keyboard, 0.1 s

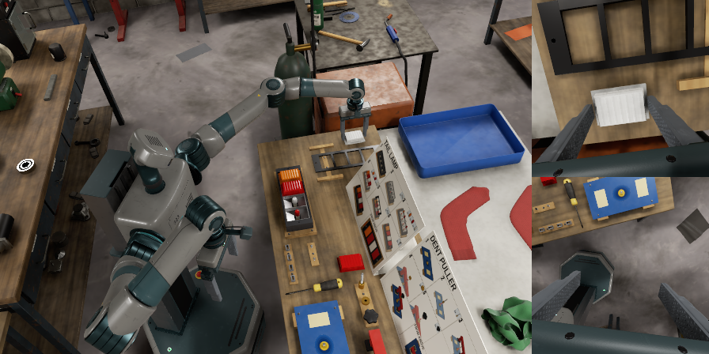R -226 1094 642, 0 100 0, -27 0 -96, 128. L 235 1513 1559, 0 100 0, -99 0 -13, 88. Base. Camera 1541, -8 75 66, 99 11 0

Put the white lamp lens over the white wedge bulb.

-
